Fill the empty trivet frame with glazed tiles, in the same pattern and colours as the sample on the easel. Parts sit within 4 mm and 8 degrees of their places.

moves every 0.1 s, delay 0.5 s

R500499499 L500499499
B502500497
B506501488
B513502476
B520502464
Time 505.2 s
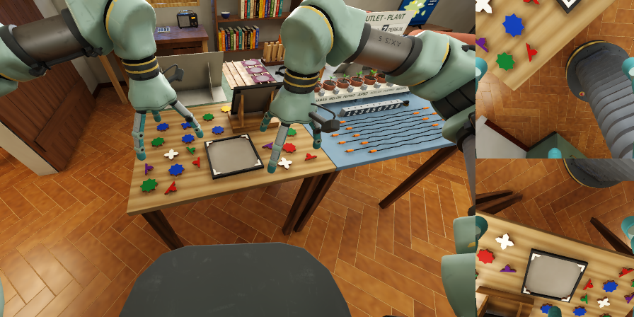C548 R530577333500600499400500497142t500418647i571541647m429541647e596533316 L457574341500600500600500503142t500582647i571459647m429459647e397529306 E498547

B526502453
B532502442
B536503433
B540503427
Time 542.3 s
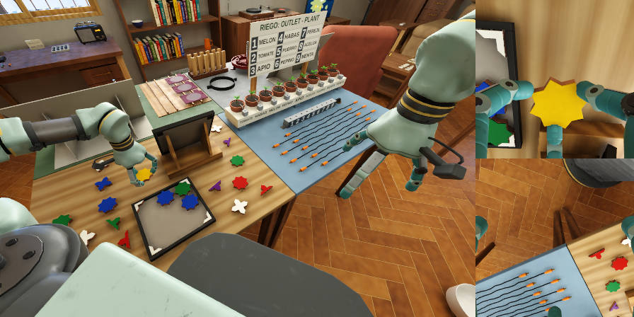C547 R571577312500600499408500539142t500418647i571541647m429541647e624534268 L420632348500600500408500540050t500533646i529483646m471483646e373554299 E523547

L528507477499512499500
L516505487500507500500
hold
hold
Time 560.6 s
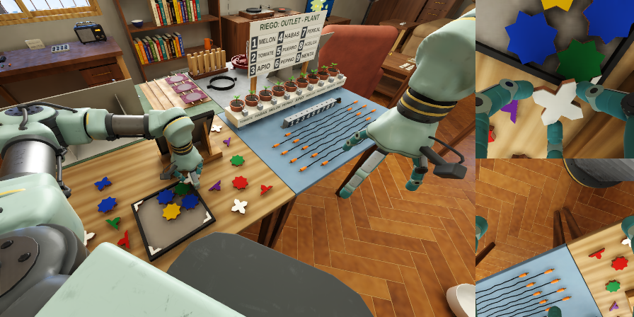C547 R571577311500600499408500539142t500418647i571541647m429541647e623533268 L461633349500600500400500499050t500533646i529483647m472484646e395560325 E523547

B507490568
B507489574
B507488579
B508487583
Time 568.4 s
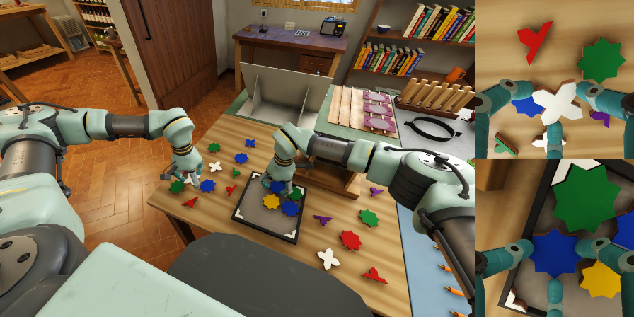C548 R538642348502600505451505413050t500467646i528516646m472516646e585566297 L461633349500600500400500499050t500533646i529483647m472484646e396560326 E523547

R500500498
R500500498500503500500
R499500498500508500500
R498499498500513500500m501500500
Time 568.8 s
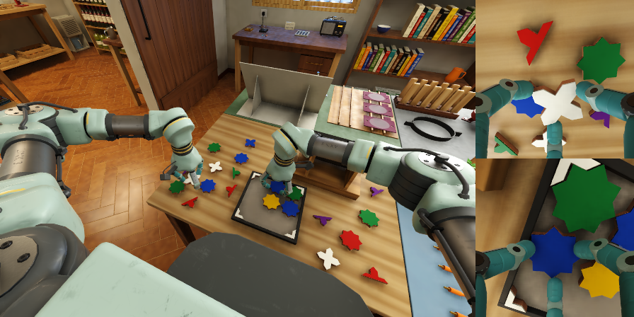C548 R538642348502600505451505413049t500468647i528516646m472516646e585566297 L461633349500600500400500499050t500533646i529483647m472484646e396560326 E523547

R497499498500516500500
R497499498500517500500
R498499499500516500500 Lm509506497
R499499499500516500500i499499500
R499499499500516500500
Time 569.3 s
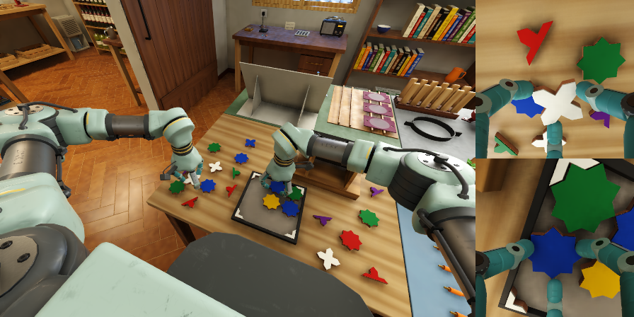C548 R537642347503600505447505415051t500467647i529517647m471517647e585566297 L461633349500600500400500499050t500533646i529483647m472484646e396560326 E523547

R500499499500514500500
hold
hold
Ri499500499
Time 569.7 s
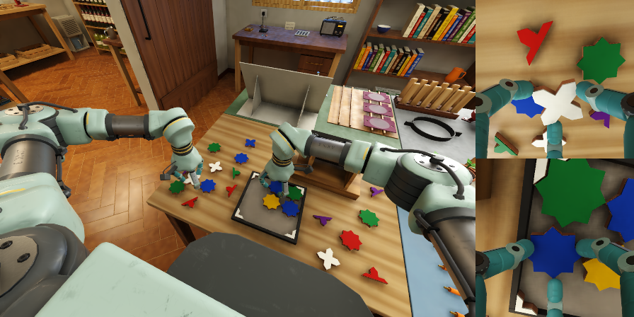C548 R537642347504600504433505426051t500467647i529517647m471517647e584567297 L461633349500600500400500499050t500533646i529483647m472484646e396560326 E523547

Rt500500499
hold
hold
R500499499500502500500
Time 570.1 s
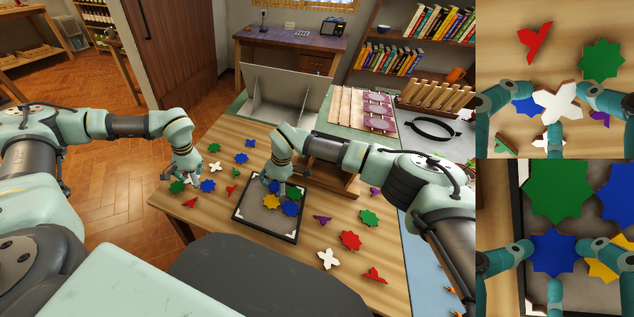C548 R536642348504600503423505436050t500467647i529516647m472517647e583568297 L461633349500600500400500499050t500533646i529483647m472484646e396560326 E523547

R500499499500504500500
R500499499500505500500t500501500i497498499m504497499
R500499499t500503500i495497499m507496498
R500499499500503500500
Rt500504499i495497499
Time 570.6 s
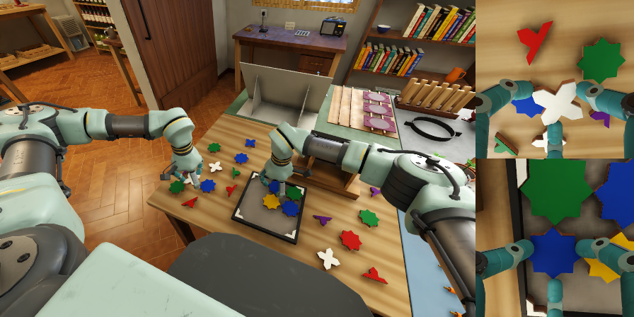C548 R536642347504600503423505437050t500467646i529517646m471517647e583568297 L461633349500600500400500499050t500533646i529483647m472484646e396560326 E523547

Rt500502500i496498500m504497499
Rt500501500i498499500m501498500
Rt500499500i499500500m499500500
Rt500499500i500501500
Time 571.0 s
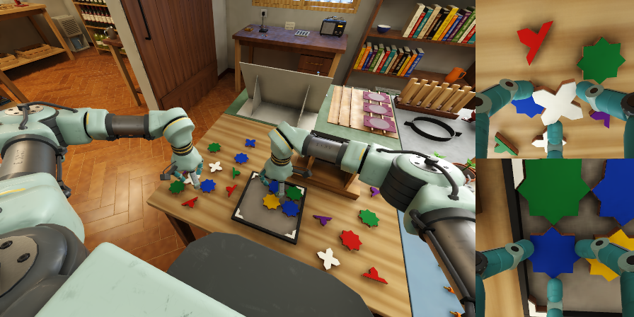C548 R536642348505600503420505440048t500467646i528516646m473516646e583568297 L461633349500600500400500499050t500533646i529483647m472484646e396560326 E523547

R501499499501498500500i501501500m499500500
R500499498501496500500t500498501
R500499498500495500500
R500499498500496500500t500499501m498501501
hold
Ri501501500m497502500
